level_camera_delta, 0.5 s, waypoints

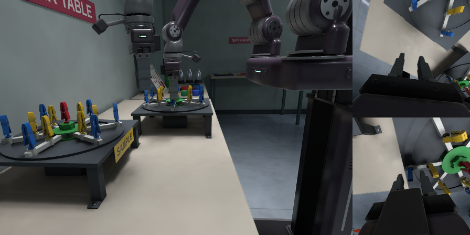R -12 132 793, 0 100 -1, 5 1 100, 45. L -83 57 525, 1 100 0, -29 0 96, 36. Base. Camera 291, -1 27 96, 100 3 0

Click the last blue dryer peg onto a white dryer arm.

R500500500500499500456 L499500501 B500500500
